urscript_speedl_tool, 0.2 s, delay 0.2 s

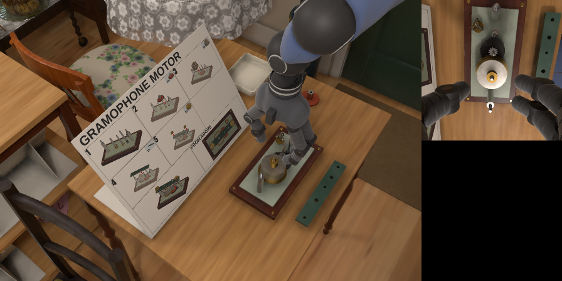R 115 730 512, 1 100 0, 80 -1 -60, 55, tips 0 -40 177, 15 38 179, -15 38 178. Base. Camera 882, -3 81 58, 100 4 0

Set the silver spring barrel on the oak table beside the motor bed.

speedl(in_tool([-0.001, 0.000, 0.034, 0.00, 0.00, 0.00]), a=5)
rq_move(160)
set_thumb([0.000, -0.010, 0.000])
set_index([0.000, 0.011, 0.000])
set_middle([0.000, 0.008, 0.000])
set_base([0.000, 0.000, 0.00])
